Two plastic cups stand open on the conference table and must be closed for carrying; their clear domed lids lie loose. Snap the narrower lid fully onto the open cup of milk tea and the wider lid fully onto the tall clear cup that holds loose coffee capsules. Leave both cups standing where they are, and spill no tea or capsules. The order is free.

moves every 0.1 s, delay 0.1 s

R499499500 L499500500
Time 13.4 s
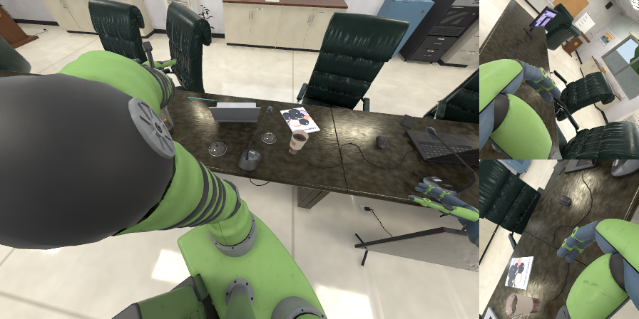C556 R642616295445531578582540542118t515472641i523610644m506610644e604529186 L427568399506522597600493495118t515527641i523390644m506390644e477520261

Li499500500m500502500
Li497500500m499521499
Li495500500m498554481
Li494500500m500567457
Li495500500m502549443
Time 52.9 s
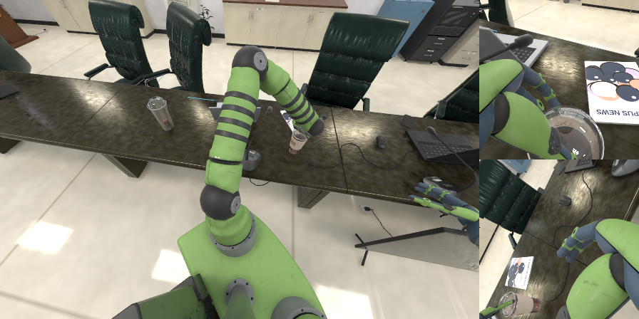C556 R641616295445531578582540542118t515472641i523610644m506610644e603529185 L591665407540588527555500416056t516511644i516413644m507466572e509556367

L499515500t500476505m500499496
L499517500
L499518500m500499498
L499519500
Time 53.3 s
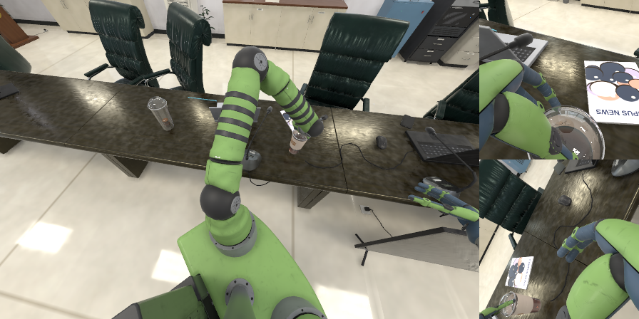C556 R642616295445530578582540542118t515472641i523610644m506610644e604529186 L591666408541587527555500416057t517511644i517413643m507465568e510557367

L500519500
hold
Lm500499499
L500519500499499502500
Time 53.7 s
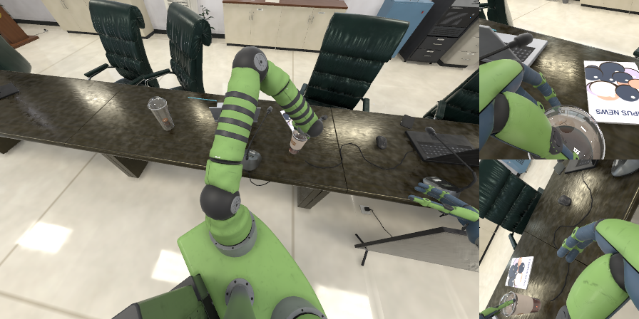C556 R642616295445530578582540542118t515472641i523610644m506610644e604529186 L591666408541587527555500416057t518511644i517413643m507465567e510557368

hold
hold
L500514501t497478504i499522497
L500509501t497484503i499516499
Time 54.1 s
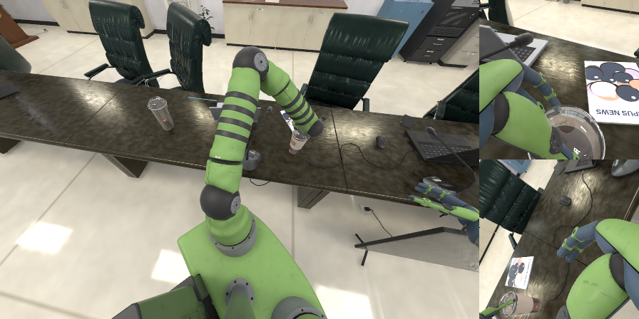C556 R642616295445530578582540542118t515472641i523610644m506610644e604529186 L591666408541587527555500417058t518511644i517413643m507464566e510557368

L500505500t497488503i499512500
L500501500t498493502i499507500
L500498500t498494502i499506500m500501502
L500496500
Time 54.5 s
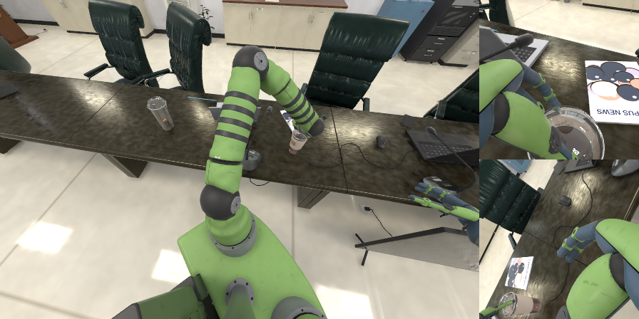C556 R642616295445531578582540542118t515472641i523610644m506610644e604529186 L591665407540588527555500417059t516512643i516412644m507464566e510556366

L499495499t500495501i500505500m500501502
L499495499t500496501m500500502
L499495499t501497501i500504500m500500503
Lm500501503
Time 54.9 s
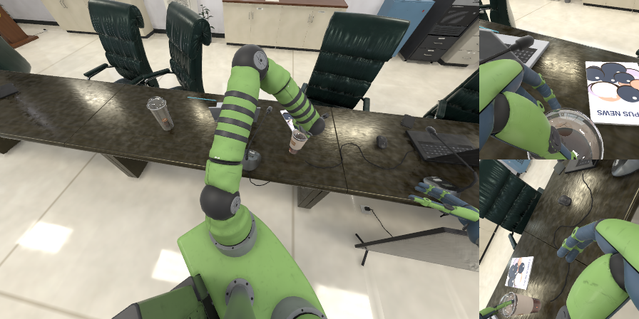C556 R641615295445531578582540542118t515472641i523610644m506610644e603529185 L591664407539588526556500417056t515510643i515413644m507465569e509555365

Lm500501503
hold
Lt500499500m500500502
Li500502500
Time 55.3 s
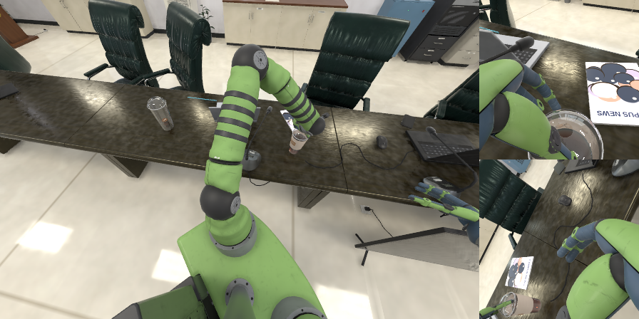C556 R641616295445531578582540542118t515472641i523610644m506610644e603529185 L591663407539588526555500417055t516510644i515414644m507466573e509555365

Li500501500m500500499
Lt500501502i500499500m500500499
Lt500500503i500498500
Lt500501500i500498500
Lt500502498i500497500
Lt500509497i500493500m500500501
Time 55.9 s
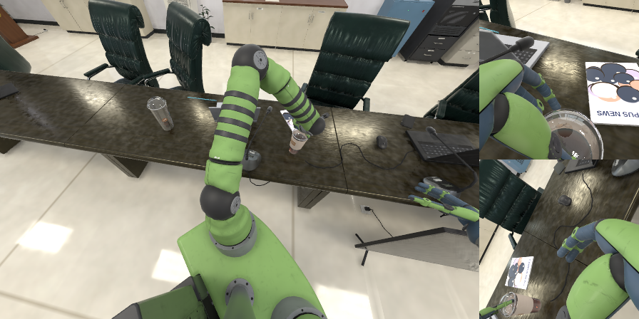C556 R641616295445531578582540542118t515472641i523610644m506610644e603529185 L591663407539588526555500417057t516510646i515412644m507466572e509555365

Lt500512498i500486500m500501505
Lt500512498i500482500m500501506
Lt500510497i500486500m500500506
hold
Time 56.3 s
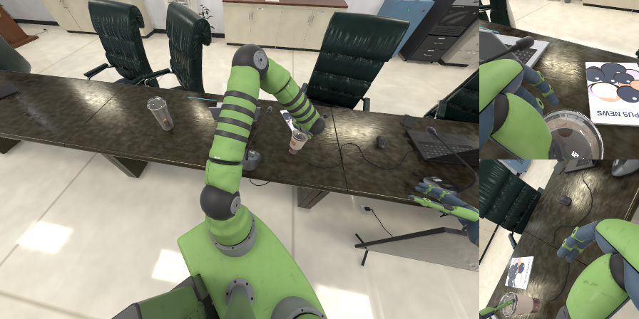C556 R641616295445531578582540542118t515472641i523610644m506610644e603529185 L591664407539588526556500417078t516523643i515394644m507467578e509555365

Lm500500502
Lm500500501
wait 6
L500497499
L500495499
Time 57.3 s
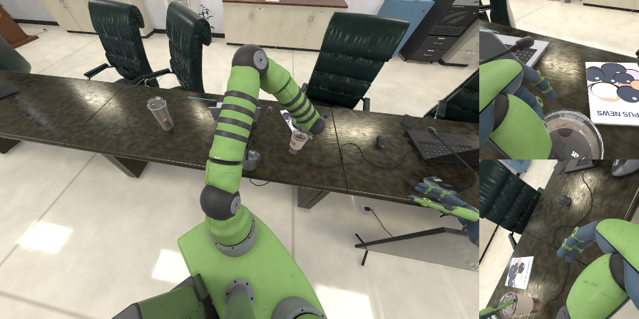C556 R641616295445531578582540542118t515472641i523610644m506610644e603529185 L591664407539588526556500417084t516528641i515390644m507466580e509555365

L500490499
L499486499
L497478497
L494471493e487484490
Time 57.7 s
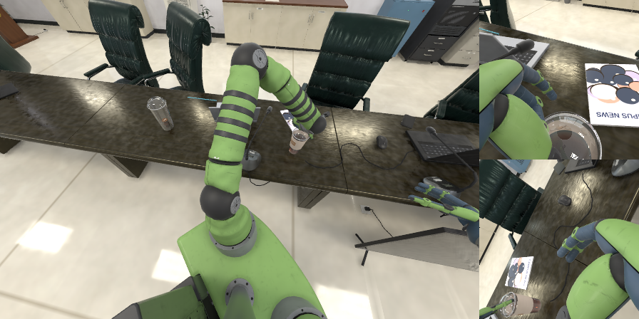C556 R641616295445531578582540542118t515472641i523610644m506610644e603529185 L591661407539588526555500417084t516528641i515390644m507466580e508553364

L487465485
L478463477
L470465467
L466470461
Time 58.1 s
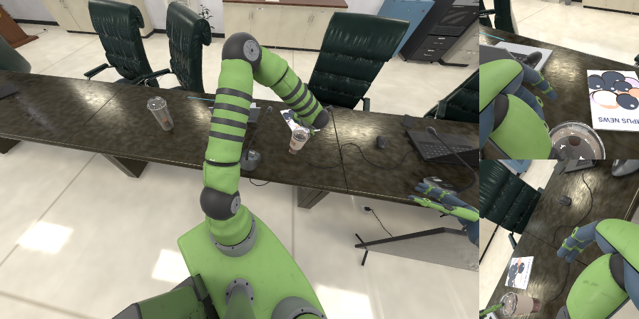C556 R641616295445531578581540542118t515472641i523610644m506610644e603529185 L587650402540588527555500417084t516528641i515390644m506466581e502545358

L466477460
L468483464
L473489470
L479493477
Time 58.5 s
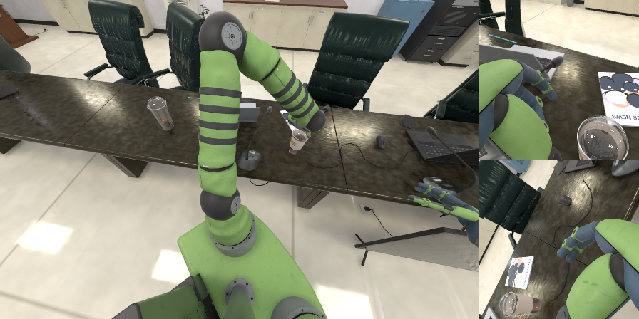C556 R641616295445531578581540542118t515472641i523610644m506610644e603529185 L575640389540588527555500417084t516528641i515390644m507466581e492533346

L488497486
hold
L498500498
hold
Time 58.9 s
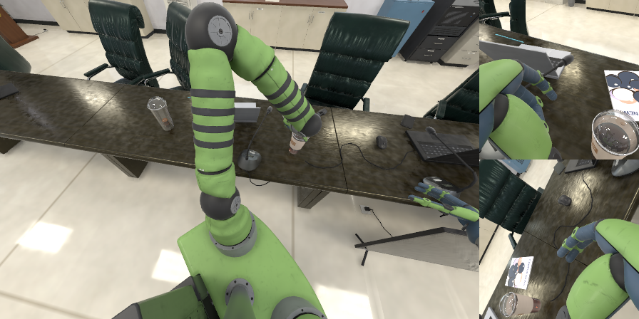C556 R642616295445531578582540542118t515472641i523610644m506610644e603529185 L570639383540588527555500417084t516528641i515390644m507466581e489530340

hold
hold
hold
hold
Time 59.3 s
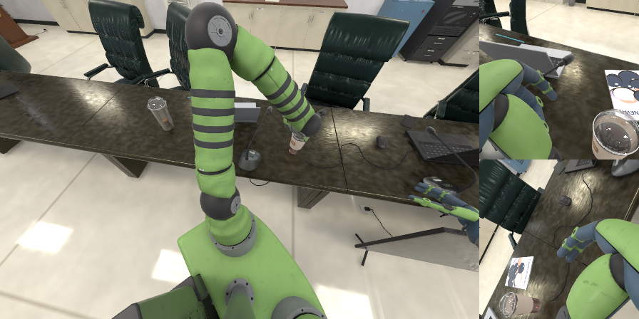C556 R641616295445531578582540542118t515472641i523610644m506610644e603529185 L569639383539588526555500417084t516528641i515390644m507466581e488530340

hold
hold
hold
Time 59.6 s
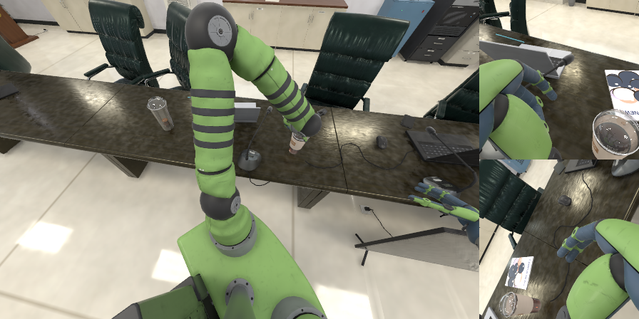C556 R641616295445531578582540542118t515472641i523610644m506610644e603529185 L569639383539588526555500417084t516528641i515390644m507466581e488530340

hold
hold
hold
hold
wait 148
done
